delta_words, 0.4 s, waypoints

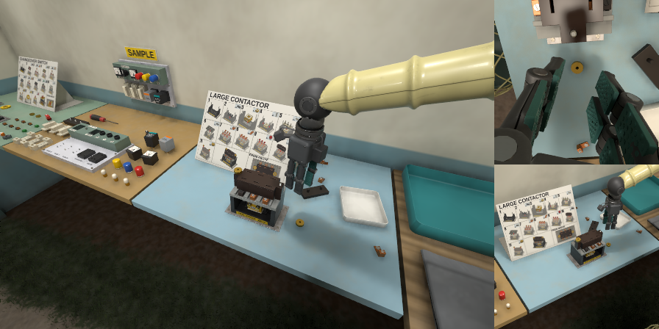R 144 404 457, 0 100 1, 71 0 70, 36. Base. Camera 579, 0 60 80, 100 0 0

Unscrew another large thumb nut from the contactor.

R left 63 up 23 away 29 cw 50 B500500500
